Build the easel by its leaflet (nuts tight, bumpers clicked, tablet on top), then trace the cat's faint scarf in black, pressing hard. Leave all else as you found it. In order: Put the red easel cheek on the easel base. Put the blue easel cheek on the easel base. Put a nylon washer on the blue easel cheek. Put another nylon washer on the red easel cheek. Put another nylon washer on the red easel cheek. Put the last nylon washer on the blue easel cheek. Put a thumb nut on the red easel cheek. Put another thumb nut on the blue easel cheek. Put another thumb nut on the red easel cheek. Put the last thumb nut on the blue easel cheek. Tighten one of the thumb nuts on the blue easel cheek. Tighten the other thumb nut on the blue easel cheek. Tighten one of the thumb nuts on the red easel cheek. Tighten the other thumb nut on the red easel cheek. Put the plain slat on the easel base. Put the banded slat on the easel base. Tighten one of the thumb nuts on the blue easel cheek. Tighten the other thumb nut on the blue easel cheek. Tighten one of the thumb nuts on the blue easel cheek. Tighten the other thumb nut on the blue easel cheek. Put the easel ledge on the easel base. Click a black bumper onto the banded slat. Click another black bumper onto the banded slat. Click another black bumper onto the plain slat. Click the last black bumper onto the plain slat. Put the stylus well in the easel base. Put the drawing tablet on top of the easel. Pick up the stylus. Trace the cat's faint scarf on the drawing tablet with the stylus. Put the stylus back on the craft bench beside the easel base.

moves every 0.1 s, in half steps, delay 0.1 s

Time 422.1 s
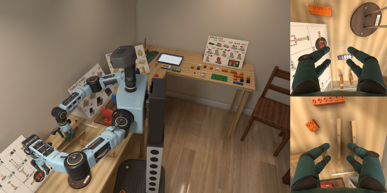C539 R374781480501600501416500555042t519471631i519529631m481529631r481471631e419714541 L368761410500600500592500461042t518529631i519471631m481471631r481529631e435695374

hold
hold
hold
R502524502t500505500i500495500m500495500r500505500
R502552504
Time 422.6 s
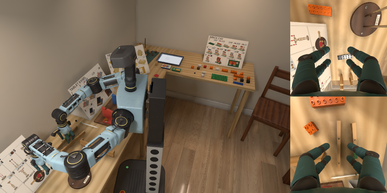C539 R373783480500600500416500555040t519472631i519528631m481528631r481472631e419715540 L368761410500600500592500461042t518529631i519471631m481471631r481529631e434695374

R501574506t500505500r500506500
R504578504t500505500i500495500m500495500r500506500
R504566502t500505500i500496500m500496500r500506500
R504552502t500505500i500496500m500496500r500506500
R504530502t500505500i500496500m500496500r500506500
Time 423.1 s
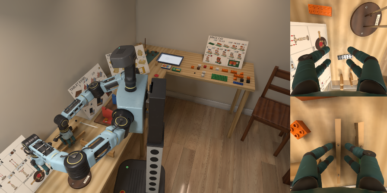C539 R373798480500600500416500555025t519480631i519521631m481521631r481481631e422722536 L367761410500600500592500461042t518529631i519471631m481471631r481529631e434695374

R502514502t500505500i500496500m500496500r500506500
Rt500505500i500496500m500496500r500506500
Rt500505500i500496500m500496500r500506500
Rt500505500i500496500m500496500r500506500
Rt500505500i500496500m500496500r500506500
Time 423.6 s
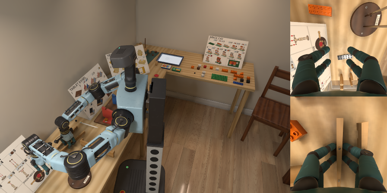C539 R373800480500600500416500555012t519488631i519516631m481515631r481489632e423723535 L367761410500600500592500461042t518529631i519471631m481471631r481529631e434695374

Rt500505500i500501500m500496500r500501499
Rt500501500i500499500m500499500r500503499
Rt500511494i500481492m500482492r500520490
Rt500521487i500465480m500467480r500534478
Rt500527481i500458468m500458468r500542466
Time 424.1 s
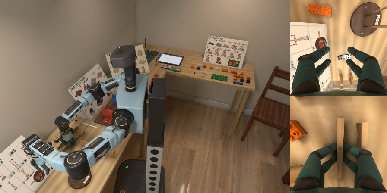C539 R373800480500600500416500555006t519492630i519514631m481514631r481492631e423723535 L367761410500600500592500461042t518529631i519471631m481471631r481529631e434695374

Rt500526483i500459469m500459469r500540467
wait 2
R509472507 L503502534
R519444516e484472545 L503508571
R539422538e479462588 L503514615
R562418562e485460617 L502518643
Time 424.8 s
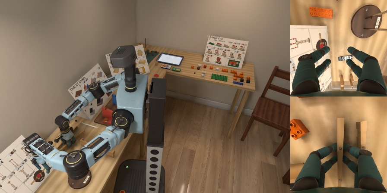C539 R375794481499600500416499555005t519493630i519514630m481513631r481492631e421719543 L368762417500600500592500461042t518529631i519471631m481471631r481529631e430695377

R582424582e495464632 L503522659
R594428591 L504522663
R599434594 L504522663e426500597
R601436594 L504524663
R601438594 L502524663
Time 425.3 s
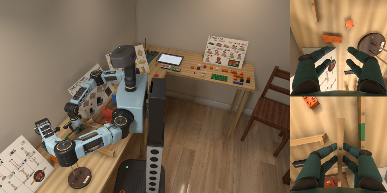C539 R392779498498600500416499555005t519493630i519514630m481513631r481492631e423712571 L368767450500600499592499461042t518529631i519471631m481471631r481529631e415695396

R601438594 L504524665
R599438594 L504522665e455520632
R598440592 L504522665e466522639
R588446583 L503526659e478528647
R577454572 L502532647e492534640
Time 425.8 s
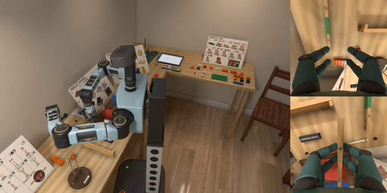C539 R412766518498600499416499555005t519493630i519514630m481513631r481492631e435706593 L368773484501600499592499461042t518529631i519471631m481471631r481529631e405699424

R552470545 L503544617e502538619
R526484523 L502552581
L502540542
L498522516
R502498496t500524484i500459469m500459468r500539468
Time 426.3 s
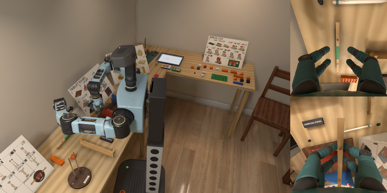C539 R420761526499600500416500555005t519493630i519514630m481513631r481492631e440705599 L368781505501600499592499461042t518529631i519471631m481471631r481529631e406706442

hold
R504498498500500498500
hold
hold
hold
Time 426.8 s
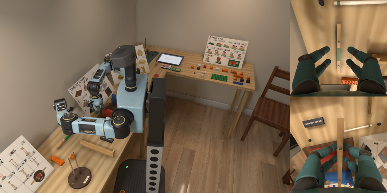C539 R420761526501600500416500555005t519492629i519514630m481513630r481492631e440705599 L368782505500600500592500461042t518529631i519471631m481471631r481529631e406706442

hold
hold
R500498496 L502498496
hold
hold
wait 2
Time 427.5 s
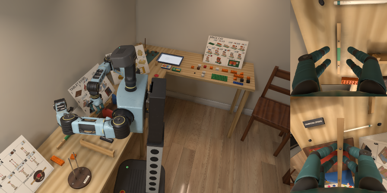C539 R420761525501600500416501555005t519492629i519514630m481513630r481492631e440705599 L368782505500600500592500461042t518529631i519471631m481471631r481529631e406706441

L502526498t500495500i500505500m500505500r500495500
L502552496
L502574496t500495500i500505500r500495500
L502578496500498500500t500495500i500505500m500505500r500495500
L502568496t500495500i500505500m500504500r500495500
L502554496t500495500i500505500m500504500r500495500
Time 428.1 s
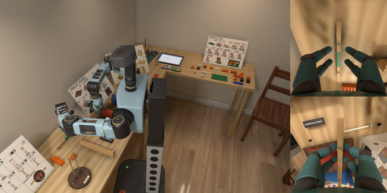C539 R420761525501600500416501555005t519492629i519514630m481513630r481492631e440705599 L368792504500600500592500461030t518523631i519476631m481477631r481523631e407712444

L502530498t500495500i500505500m500504500r500495500
Rt500524485 L502514498t500495500i500505500m500504500r500495500
Lt500495500i500505500m500504500r500495500
Lt500495500i500505500m500504500r500495500
Lt500495500i500505500m500504500r500495500
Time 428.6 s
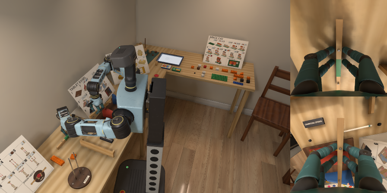C539 R420761525501600500416501555005t519492629i519514630m481513630r481492631e440705599 L368800504500600500593500462013t518514631i519484631m481483631r481515631e409717446

Lt500495500i500505500m500504500r500495500
Lt500501500i500501500m500504500r500495500
Lt500499500i500502499m500501500r500499500
Lt500488494i500519491m500516492r500483491
Lt500476487i500534479m500531481r500468479
Lt500470481i500542468m500540470r500459468
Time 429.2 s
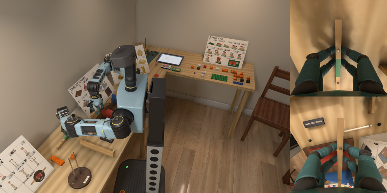C539 R420761525501600500416501555005t519492629i519514630m481513630r481492631e440705599 L368800504500600500593500462006t518510631i519488631m481487630r481510631e409717446

Lt500472482r500461469
hold
Lr500462470
Rt500524486i500459468m500459467r500539469
hold
R504500500500486502500 L504482496
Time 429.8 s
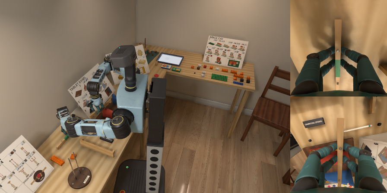C539 R420761525501600500416501555005t519492630i519513630m481513630r481492631e440705599 L368800504500600500593500462005t518509630i519488631m481488630r481509630e409717446

R505500507500460502500 L507452495500496500500e490466483
R509498511500436500500 L517416488500484500500
R509498513500422500500e513492511 L530388479500466500500
R509498513500416500500e513488511 L545372468500448500500
R509498513502416500500 L556364461500436500500
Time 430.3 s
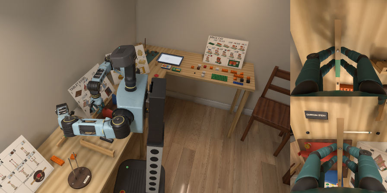C539 R421761527500600500402500521005t519492630i519513630m481513630r481492631e442704601 L371786503499600500596501473005t518509630i519488631m481488630r481509630e405705436

R507498511502432500500 L560366458500434498500
R505498507502458500500 L558376459498442498500
L545404466498456496500e506446454
L528444481
L513476491
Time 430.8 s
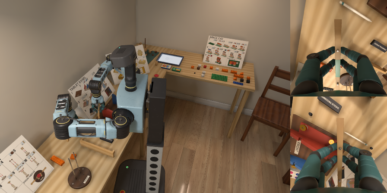C539 R422761529500600500401500484005t519492630i519513630m481513630r481492631e444703602 L381761495499600500599501513005t518509630i519488631m481488630r481509630e406691423

R502500498
hold
L502498498
B499500499
B495497492
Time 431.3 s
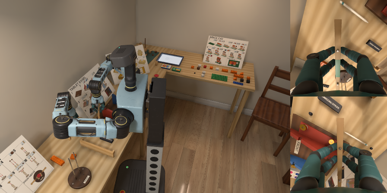C539 R422761529500600500401500484005t519492630i519513630m481513630r481492631e444703602 L382760495500600500599500516005t518509630i519488631m481488630r481509630e406691423

B487493479
B477488463
B468484449
Lt500474484i500542468m500540470 B460480438
B454478429
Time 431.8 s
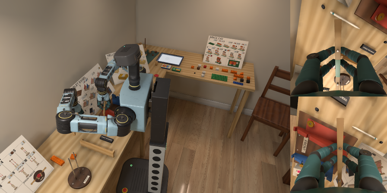C539 R434761539500600501400500494005t519492630i519513630m481513630r481492631e463703610 L392760508501600500600499506005t518509630i519488631m481488630r481509630e409691435

B451477424
B451478423
B452478426
R498498496500500500500 B456480431
B462482440
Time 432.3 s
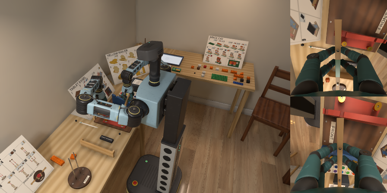C539 R481761563500600500403500522005t519492630i519513630m481513630r481492631e533703622 L431759545500600499597500478005t518509630i519488631m481488630r481509630e428691472

B470485453
B480489468
B490495483
hold
hold
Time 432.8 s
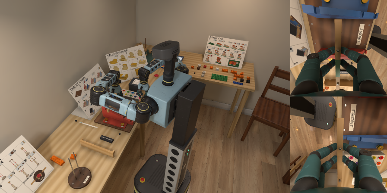C539 R503761568500600500406500534005t519492630i519513630m481513630r481492631e556703621 L451759557500600499594500466005t518509630i519488631m481488630r481509630e436691483

hold
hold
hold
hold
hold
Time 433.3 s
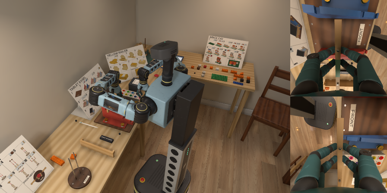C539 R502761568500600500406500534005t519492630i519513630m481513630r481492631e556703621 L450759557500600499594500466005t518509630i519488631m481488630r481509630e436691483

hold
hold
hold
R481506484t500523486m500459466 L483498470
R459514470 L461498442
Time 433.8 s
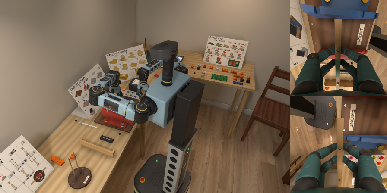C539 R502761568500600500406500534005t519492630i519513630m481513630r481492631e556703621 L450759557500600499594500466005t518509630i519488631m481488630r481509630e436691482

R428526451 L435500407
R411532439 L419500386e475498389
R400538430502500502500 L412500373e482496376
R398540430 L412498371
R404544434 L421498380
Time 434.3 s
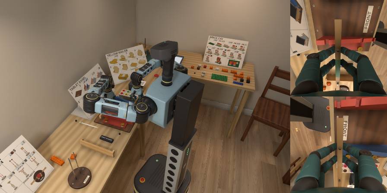C539 R488767559501600500406501534005t519492630i519513630m481513630r481492631e538707615 L437760539500600500594500466005t518509630i519488631m481488630r481509630e431691464

R417550442e418524438 L432498395
R440556458 L456500431
R462558474 L479500466
R485542488
R496522498
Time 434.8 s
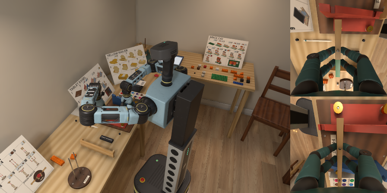C539 R470779547501600501406500534005t519492630i519513630m481513630r481492631e521713603 L424760520501600500594499466005t518509630i519488631m481488630r481509630e432692445

hold
hold
L502498498
hold
hold
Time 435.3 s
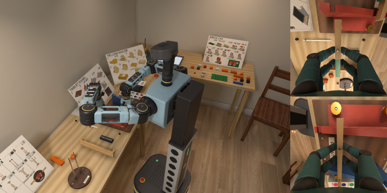C539 R470781547500600501406499534005t519492630i519513630m481513630r481492631e521714603 L424760520500600500594499466005t518509630i519488631m481488630r481509630e432692445

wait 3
R504500502 L504498502
hold
hold
L504498500
hold
hold
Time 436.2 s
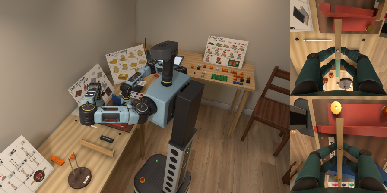C539 R470781548500600501406499534005t519492630i519513630m481513630r481492631e522714603 L424760520500600500594499466005t518509630i519488631m481488630r481509630e432692445

R502500500
R502504500500502500500
R502510500
R502512500
R502514500
R502514500
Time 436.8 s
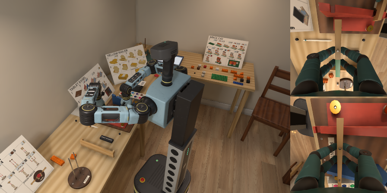C539 R470783548500600501406499535005t519492630i519513630m481513630r481492631e522715603 L424760520500600500594499466005t518509630i519488631m481488630r481509630e432691445

R502514500 Lt500474485i500542467m500540469
R502514500
R502512500
R502512498
R502508498
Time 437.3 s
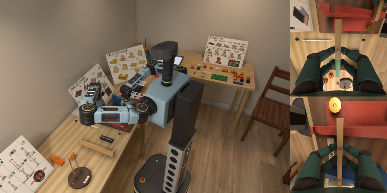C539 R470786548500600501406499535005t519492630i519513630m481513630r481492631e522716602 L424760520500600500594499466005t518509630i519488631m481488630r481509630e432691445

R502506500
hold
R504502504
Rt500523487
R504502502
